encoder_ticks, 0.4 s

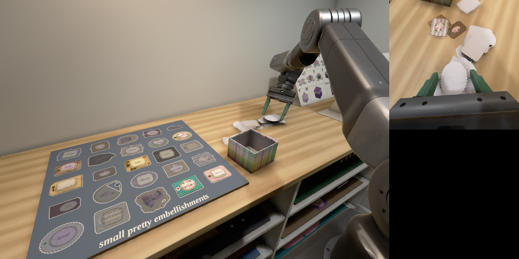R joints 35 75 29 20 103 -150, 591 -354 40, -16 53 -83, 91 40 8, 70. Torso joints 461. Base. Camera 84 320 403, 77 -41 -49, -48 -88 -1
2446,2896,2380,2280,3220,339,70,461,0,0,2048

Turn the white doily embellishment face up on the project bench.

2446,2899,2380,2282,3220,337,67,461,0,0,2048
